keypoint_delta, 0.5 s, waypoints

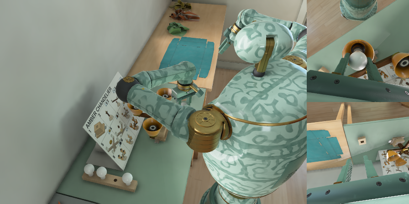R 345 721 1249, -47 88 7, -14 0 -99, 31. L 119 834 920, 0 100 0, -87 0 -50, 43. Base. Camera 1047, -2 66 76, 100 3 0

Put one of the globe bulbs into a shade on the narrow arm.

R500500500 L501501500511501563487501437 B500500500
